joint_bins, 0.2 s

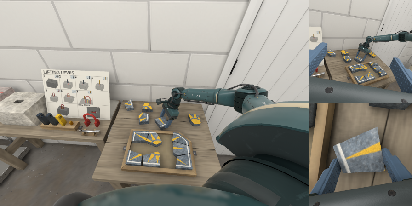R joints 52 57 -75 73 -84 59 -71, 482 -351 789, 7 34 -94, 98 -21 0, 71. L joints 11 38 38 125 -60 87 -26, 344 265 1223, 36 -93 -9, -93 -37 3, 110. Torso joints 441. Base. Head -32 42. Camera 100 -44 1376, 63 -39 -67, -53 -85 0

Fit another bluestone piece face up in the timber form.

128 128 128 128 128 128 128 139 128 128 128 128 128 128 128 255 128 128 128 128 128 128
